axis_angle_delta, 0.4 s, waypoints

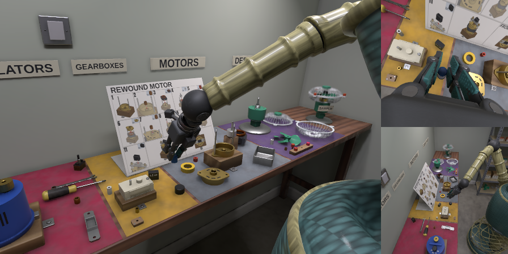R 618 189 163, 53 20 -83, 36 -93 0, 21. Camera -74 313 518, 90 -24 -35, -25 -97 2

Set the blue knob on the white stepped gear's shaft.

position: -1.2 12.3 -1.2; rotation: 0.03 0.01 1.00 8.7; gripper: 0.0
